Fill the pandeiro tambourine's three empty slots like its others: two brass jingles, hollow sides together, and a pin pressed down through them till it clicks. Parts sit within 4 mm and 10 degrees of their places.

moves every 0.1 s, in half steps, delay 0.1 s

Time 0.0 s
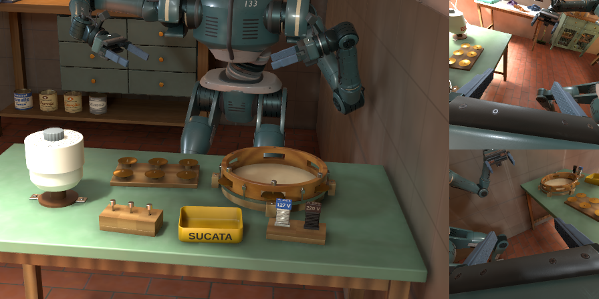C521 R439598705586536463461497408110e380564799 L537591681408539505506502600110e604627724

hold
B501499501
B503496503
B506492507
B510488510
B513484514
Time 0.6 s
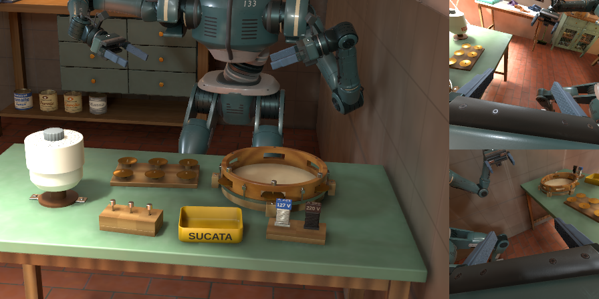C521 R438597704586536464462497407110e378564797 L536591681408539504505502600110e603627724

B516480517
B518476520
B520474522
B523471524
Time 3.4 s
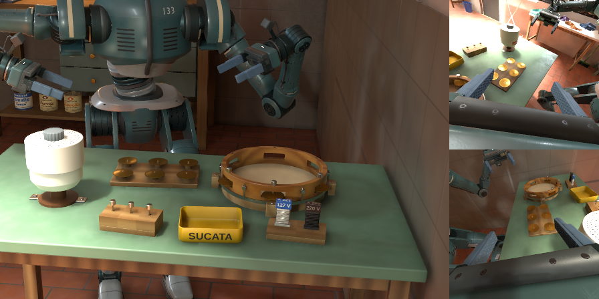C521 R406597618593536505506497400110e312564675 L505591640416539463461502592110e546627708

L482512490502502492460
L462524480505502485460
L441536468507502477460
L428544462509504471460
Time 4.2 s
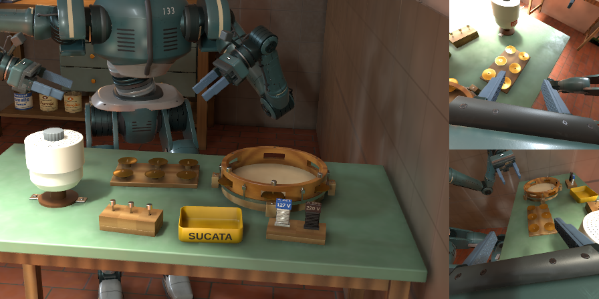C521 R406598618593536505506497400110e312564675 L485604629429565473467503594064e543623692

L414554454512506464500e461458418
L414552454512506464500e455454418
L417552452512504464500e435460420
L416552454512504464500
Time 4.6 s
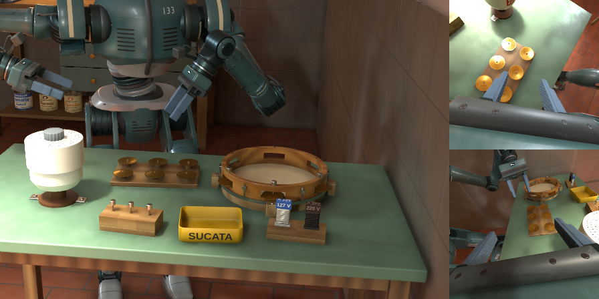C521 R406598618593536505506497400110e312564675 L467616619447583482471503596059e534615674

L421548458510504468500
L429542460511504472500
L443532469507504477500
L457524478506502481500
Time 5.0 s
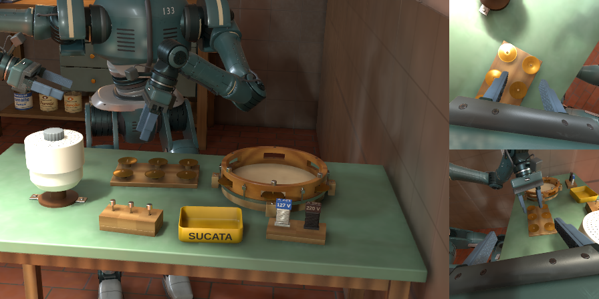C521 R406598618593536505506497400110e312564675 L451626609468594491475501597059e517607660

L476514488
hold
hold
hold
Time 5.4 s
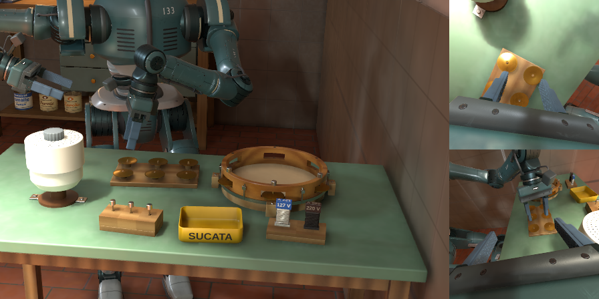C521 R406598618593536505506497400110e312564675 L445629606477597494476500597059e510603656

L499508485
L497520470
L494536454
L492546445500498500500
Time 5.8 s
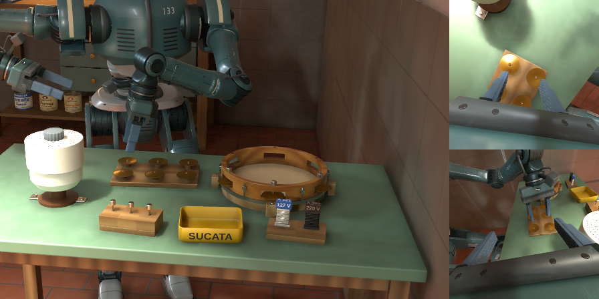C521 R406598618593536505506497400110e312564675 L445631603476597494476500597059e508603656

L494548458
L498546479
L500538494e491518508
L501526498
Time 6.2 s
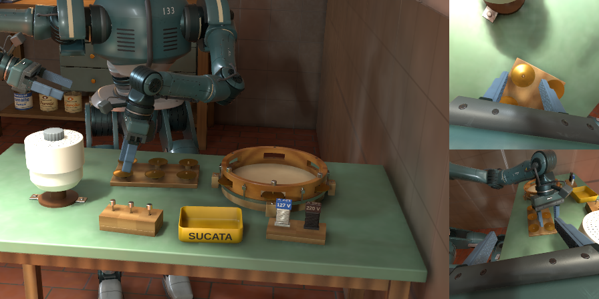C521 R406598618593536505506497400110e312564675 L444641595477597494475500597059e504602655

L500512500
hold
hold
L500500500500500500486
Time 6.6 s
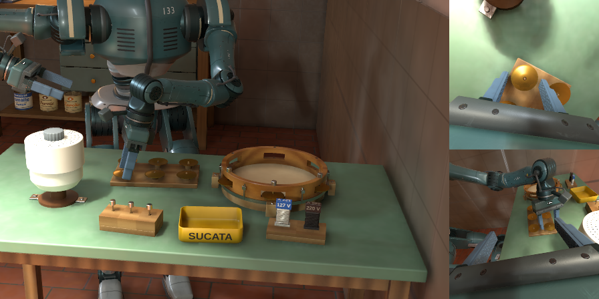C521 R406598618593536505506497400110e312564675 L444645595477597494475500597059e503604656

hold
hold
hold
L500498500
L500486500
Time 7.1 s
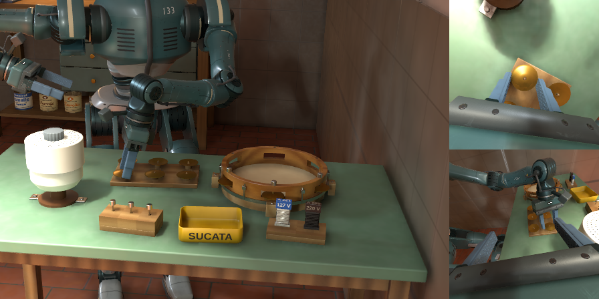C521 R406598618593536505506497400110e312564675 L444645595477597494475500597048e503604656

L501474504
L502470528
L502472553
L503484568
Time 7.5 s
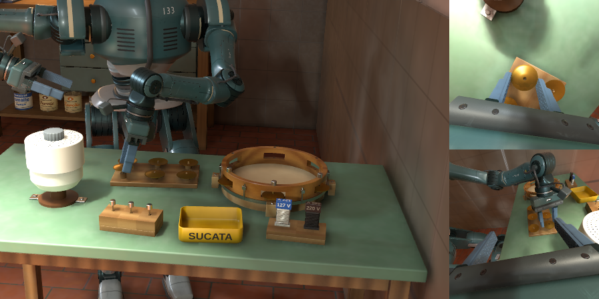C521 R406598618593536505506497400110e312564675 L444640597476597494475500597048e505604656

L503496570
L501500555
L501500536
L501502517
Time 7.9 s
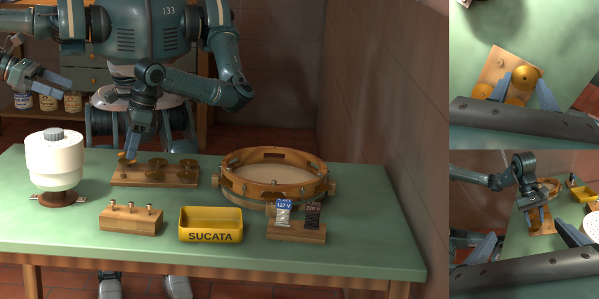C521 R406597618593536505506497400110e312564675 L445638611476597494475500597048e511609660

hold
L500500500
Le493506502
hold
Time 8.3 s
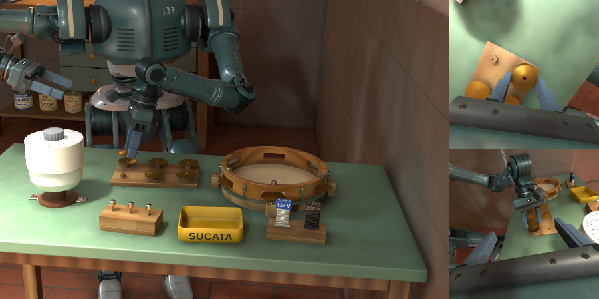C521 R406598618593536505506497400110e312564675 L445638613476597494475500597048e512610661

hold
L500512500
L500522500
L500526500
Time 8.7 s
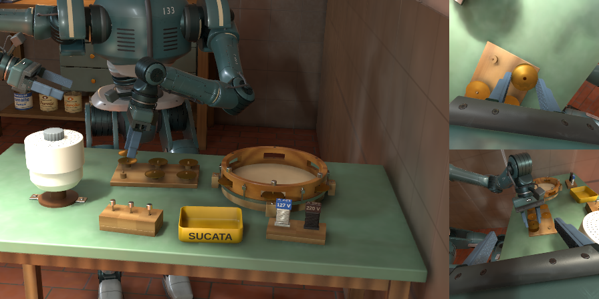C521 R406597618593536505506497400110e312564675 L444639613476597494475500597048e511611661

L500520500
hold
L500502500500500500506
hold
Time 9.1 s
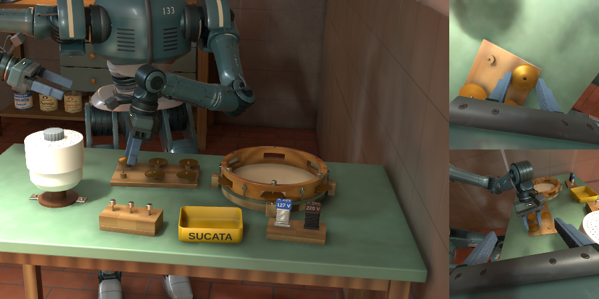C521 R406598618593536505506497400110e312564675 L444643613476597494475500597048e512612662

L500500500
hold
hold
L506506500
L510510501
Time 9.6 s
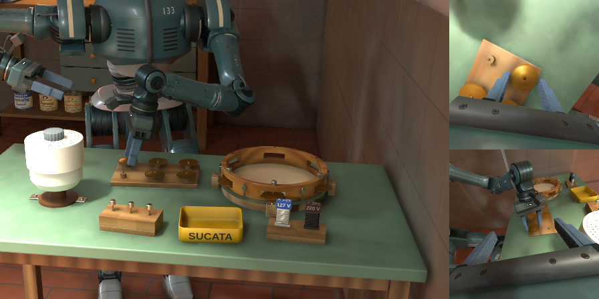C521 R406598618593536505506497400110e312564675 L445643613476597494475500597054e512612662

L508508502
hold
hold
L500500500500500500491
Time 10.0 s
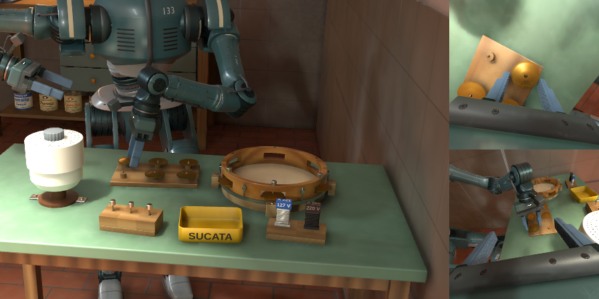C521 R406598618593536505506497400110e312564675 L446644613476597494475500597054e513613663

hold
hold
hold
L500498500
L502482501500500500496
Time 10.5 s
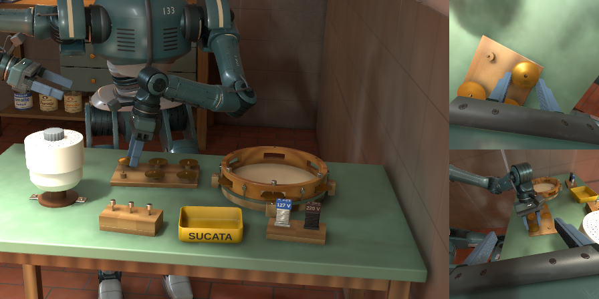C521 R406598618593536505506497400110e312564675 L446644613476597494475500597048e513613663

L504464499
L524446497
L549438497500498500500e544462489
L579450496500496500500e570460499
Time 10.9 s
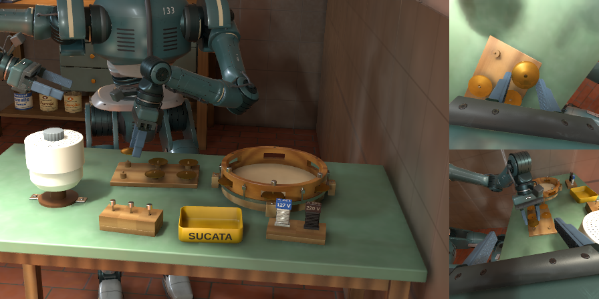C521 R406598618593536505506497400110e312564675 L449636613476597494475500597048e514610661

L598470496501496498500e586462513
L607480494500496500500e585470523
L607482492500496500500
L605482494500496500500
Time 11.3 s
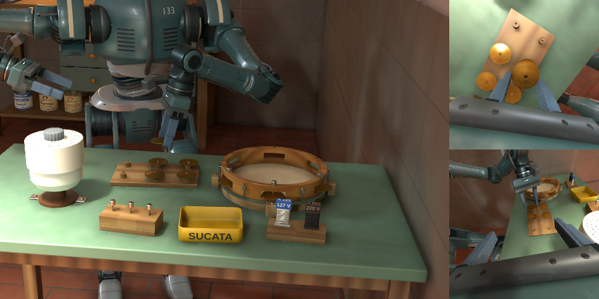C521 R406598618593536505506497400110e312564675 L470629612476597493472500596048e531603664

L607482494501496498500
L607482492500496500500
L607482492500496500500
L605482494500496500500
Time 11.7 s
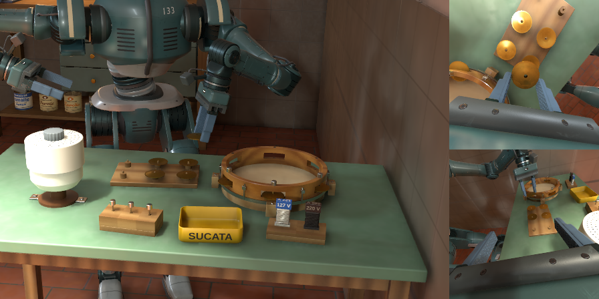C521 R406598618593536505506497400110e312564675 L493625611476597492469500595048e544599671

L607482492501494498500
L606484492
L606482492500496500500
L607482492500496500500e537464529
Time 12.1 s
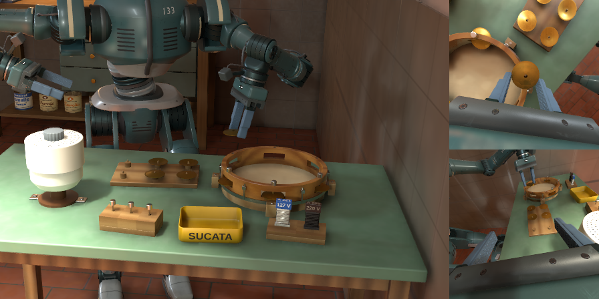C521 R406598618593536505506497400110e312564675 L513622610477597492466500594048e554595678

L605482494500494500500
L607480492
L607482492500496500500
L606484492501496498500
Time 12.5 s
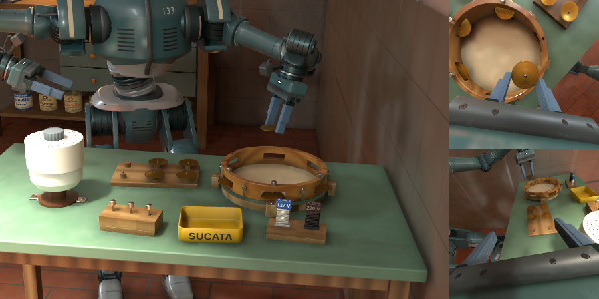C521 R406598618593536505506497400110e312564675 L538617609477597491463500593048e560588684

L606484492499494497500
L607490492
L605504494500496500500
L587532492500496500500
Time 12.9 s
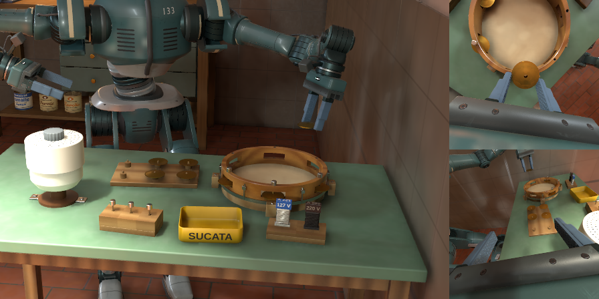C521 R406597618593536505506497400110e312564675 L561615608477597490460500592048e562583684

L568554492499496497500
L537556495
L515544499
L503524499500500500500
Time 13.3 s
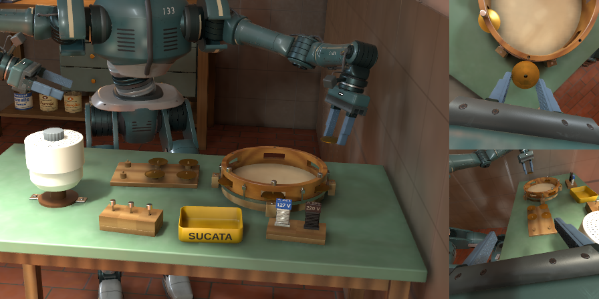C521 R406598618593536505506497400110e312564675 L573624607478597490458500591048e560583682

hold
hold
hold
L503516505
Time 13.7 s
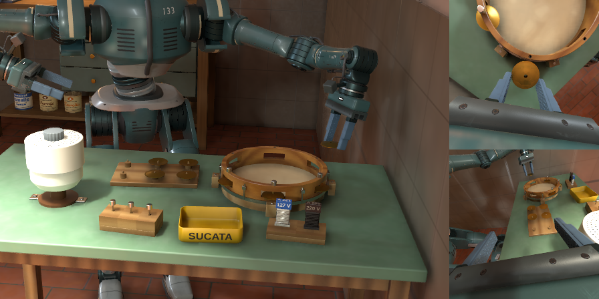C521 R406598618593536505506497400110e312564675 L574626607478597490458500591048e560584682

L505532510
L507546511
L504550506500498500500
L497550501
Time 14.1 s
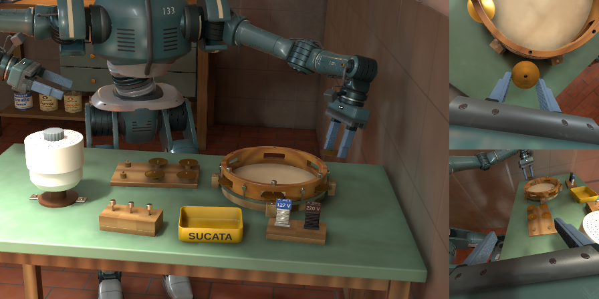C521 R406597618593536505506497400110e312564675 L575633609478597490458500591048e561586684

L490544497
L480526491
L471510486
L471500486
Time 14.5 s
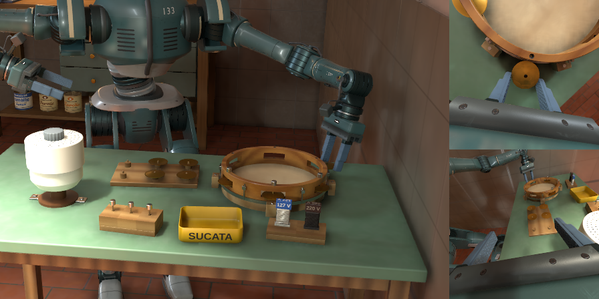C521 R406598618593536505506497400110e312564675 L572641608478597490457500590048e560590684

L474500490
L478500491
L483500493
L491500495
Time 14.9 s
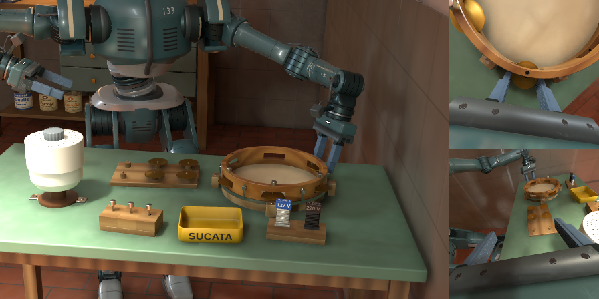C521 R406598618593536505506497400110e312564675 L567641605478597490457500590048e559591683

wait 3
L500504500
L500508500
hold
L500508500500500500510
L500508500500500500508
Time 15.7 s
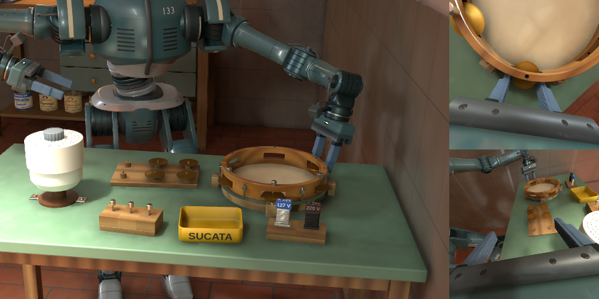C521 R406597618593536505506497400110e312564675 L566641605478597489457500590048e558591683

hold
hold
hold
L509500505
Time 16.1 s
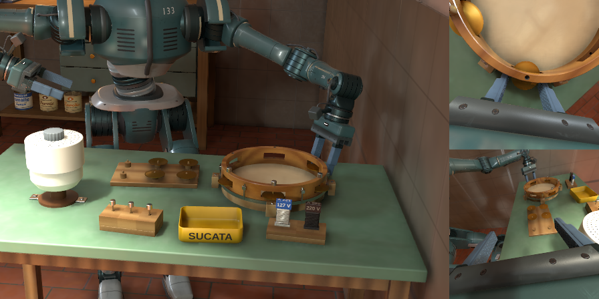C521 R406598618593536505506497400110e312564675 L566642605478597490457500590056e558592683

L518500508
L520500509
L517500507
hold
